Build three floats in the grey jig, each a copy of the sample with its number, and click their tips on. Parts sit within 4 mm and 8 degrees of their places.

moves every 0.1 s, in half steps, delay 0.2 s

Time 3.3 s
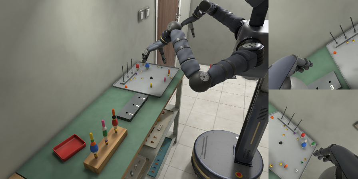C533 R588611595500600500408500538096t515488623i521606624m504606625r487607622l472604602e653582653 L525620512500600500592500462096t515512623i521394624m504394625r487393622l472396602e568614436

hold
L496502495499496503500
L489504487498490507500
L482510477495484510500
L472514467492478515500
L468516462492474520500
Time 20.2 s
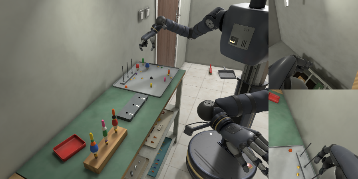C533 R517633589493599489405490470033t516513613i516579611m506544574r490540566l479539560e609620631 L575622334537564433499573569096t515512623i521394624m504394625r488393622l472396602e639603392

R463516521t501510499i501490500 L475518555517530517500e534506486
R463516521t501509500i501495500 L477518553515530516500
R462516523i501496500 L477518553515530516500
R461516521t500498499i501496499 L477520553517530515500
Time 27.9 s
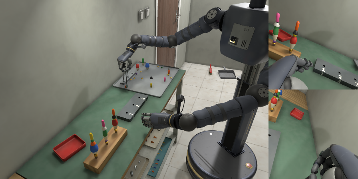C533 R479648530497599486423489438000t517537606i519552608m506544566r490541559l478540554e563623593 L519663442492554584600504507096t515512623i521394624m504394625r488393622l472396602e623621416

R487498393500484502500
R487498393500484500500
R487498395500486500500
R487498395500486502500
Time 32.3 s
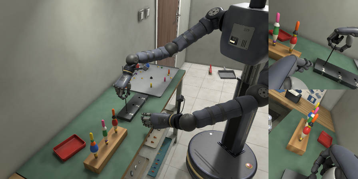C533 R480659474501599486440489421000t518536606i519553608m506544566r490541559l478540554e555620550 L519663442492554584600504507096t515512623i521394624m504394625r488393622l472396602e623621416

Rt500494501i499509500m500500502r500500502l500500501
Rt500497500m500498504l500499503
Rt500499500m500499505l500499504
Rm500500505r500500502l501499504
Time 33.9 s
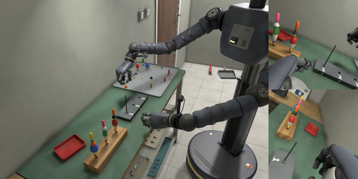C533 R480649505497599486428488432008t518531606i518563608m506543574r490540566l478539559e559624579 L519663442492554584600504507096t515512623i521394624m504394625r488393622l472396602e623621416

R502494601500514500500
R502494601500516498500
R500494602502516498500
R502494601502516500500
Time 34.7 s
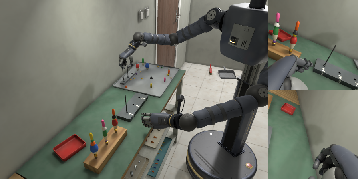C533 R481646551494599487413489452008t518531606i518563608m506543574r490540566l478539559e572620610 L519663442492554584600504507096t515512623i521394624m504394625r488393622l472396602e623621416

R502494601500516498500
R502500599500514500500
R499510596502514500500
R499522573502512500500
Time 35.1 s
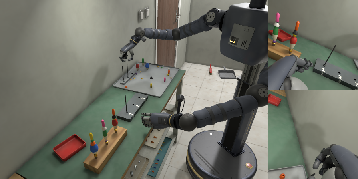C533 R481645574493599487408489463008t518531606i518563608m506543574r490540566l478539559e580614621 L519663442492554584600504507096t515512623i521394624m504394625r488393622l472396602e623621416

R497532539500508500500
R499530514
R498514502
hold
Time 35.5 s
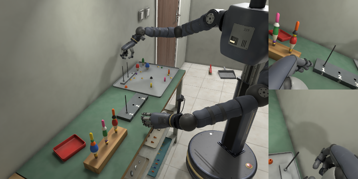C533 R481650587492599488405489470008t518531606i518563608m506543574r490540566l478539559e583615623 L519663442492554584600504507096t515512623i521394624m504394625r488393622l472396602e623621416

hold
R502500500
R502508498
R499520496
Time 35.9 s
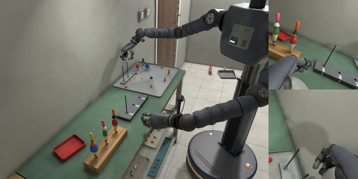C533 R481651587492599488405489470008t518531606i518563608m506543574r490540566l478539559e583615623 L519663442492554584600504507096t515512623i521394624m504394625r488393622l472396602e623621416

R499528496
R499530496
R499528496
R500520498
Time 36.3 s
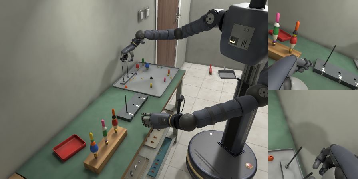C533 R481657587492599488405489470008t518531606i518563608m506543574r490540566l478539559e583617622 L519663442492554584600504507096t515512623i521394624m504394625r488393622l472396602e623621416

R500512498
hold
hold
hold
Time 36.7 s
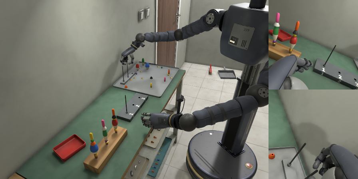C533 R480660586492599488405489470008t518531606i518563608m506543574r490540566l478539559e583619621 L519663442492554584600504507096t515512623i521394624m504394625r488393622l472396602e623621416

hold
Rt500504501i500495500
hold
Rt500504500i501495500
Ri501494500
Ri501494500
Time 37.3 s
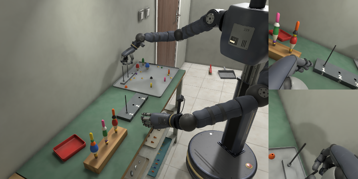C533 R480660586492599488405489470002t518535607i518559608m506543574r490540566l478539559e583619621 L519663442492554584600504507096t515512623i521394624m504394625r488393622l472396602e623621416

Rt500502500i501494500
Rt500502500i500496499
Rt500499500i500499499
R500498500t500501498i500498498m500500498r500500499l501500499
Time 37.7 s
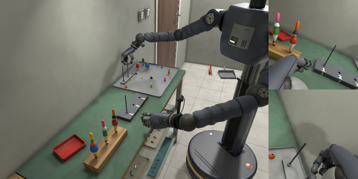C533 R480660586492599488405489470000t518536607i519553609m506543574r490540566l478539559e583619621 L519663442492554584600504507096t515512623i521394624m504394625r488393622l472396602e623621416

R500488500m500500497r500500497l501500497
R500476500t500503499i500497499m500500497
R500470500m500500497r500500497
R501468496m500500497l500501498
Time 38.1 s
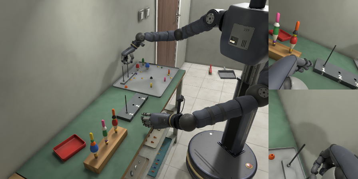C533 R480657586492599488405489470000t518536606i519552608m507544571r490540563l479539557e583617621 L519663442492554584600504507096t515512623i521394624m504394625r488393622l472396602e623621416

R503464483500496500500r499501498
R506462464500490500500
R513476435500482500500
R516492408500476500500
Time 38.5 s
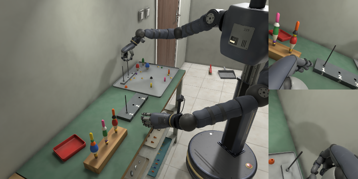C533 R481650582493599488406489467000t517536606i519552608m507544569r490541561l479540555e582615622 L519663442492554584600504507096t515512623i521394624m504394625r488393622l472396602e623621416

R516498398500474500500
R516498398500474500500
R518498399500474500500
R518498399500474500500
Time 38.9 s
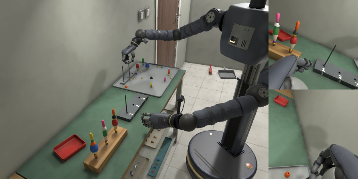C533 R485649561495599487415489449000t517536606i519552608m507544569r490541561l479540555e577618616 L519663442492554584600504507096t515512623i521394624m504394625r488393622l472396602e623621416

R518498399500472500500
R518498399498474500500
R518500399498474500500
R519502401500474500500
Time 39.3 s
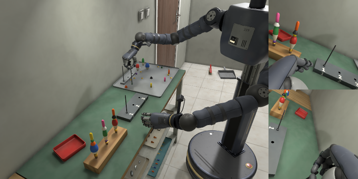C533 R489648538498599486427489433000t517536606i519552608m507544569r490541561l479540555e570622605 L519663442492554584600504507096t515512623i521394624m504394625r488393622l472396602e623621416

R523508413500480500500
R528514428498486500500
R528520452498492500500
R523520471500496500500
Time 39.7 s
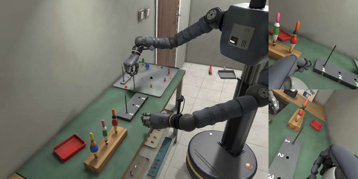C533 R494650519500599486438489422000t517536606i519552608m507544569r490541561l479540555e566626595 L519663442492554584600504507096t515512623i521394624m504394625r488393622l472396602e623621416

R514512487
hold
hold
R500500500
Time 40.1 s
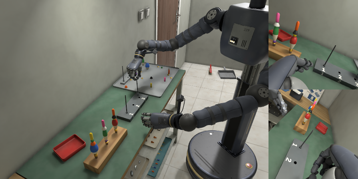C533 R497653515500599486440489421000t517536606i519552608m507544569r490541561l479540555e567627593 L519663442492554584600504507096t515512623i521394624m504394625r488393622l472396602e623621416

R502500500
R505502495
R508504490
R510506486
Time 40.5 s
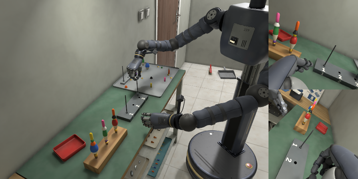C533 R497653514500599486440489421000t517536606i519552608m507544569r490541561l479540555e567628593 L519663442492554584600504507096t515512623i521394624m504394625r488393622l472396602e623621416

R510504486
R507502493
hold
hold
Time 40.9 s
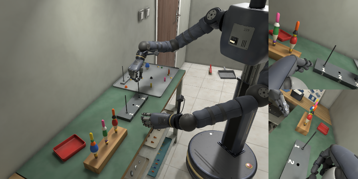C533 R499654512500599486440489421000t517536606i519552608m507544569r490541561l479540555e567629592 L519663442492554584600504507096t515512623i521394624m504394625r488393622l472396602e623621416

hold
hold
R498500500
R498502500
hold
